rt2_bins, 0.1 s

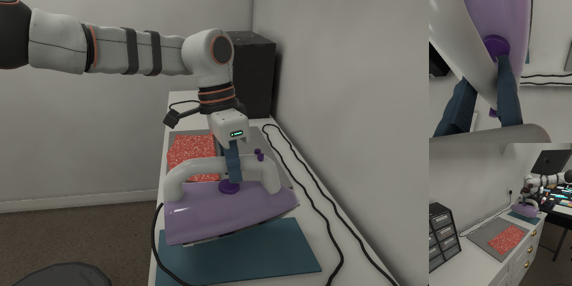R 316 -598 175, -3 -25 -97, 63 75 -21, 29. Camera -26 -838 459, 68 55 -48, 62 -78 -1

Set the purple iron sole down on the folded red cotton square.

0 136 138 129 128 128 142 255
